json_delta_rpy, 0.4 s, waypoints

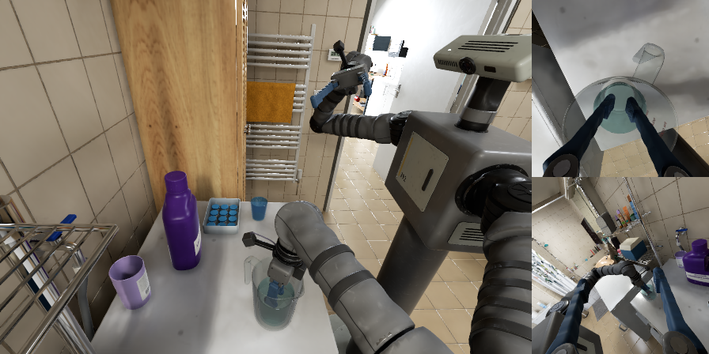R 342 -54 499, 35 91 -21, 84 -41 -37, 124. L 473 238 72, 13 -5 -99, -40 -92 0, 22. Camera 499 613 627, 3 -86 -50, -100 -6 5

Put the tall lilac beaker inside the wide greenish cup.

{"right": {"position": {"x": 0.1, "y": 0.0, "z": 0.0}}, "left": {"position": {"x": 5.2, "y": 3.5, "z": 63.8}}}
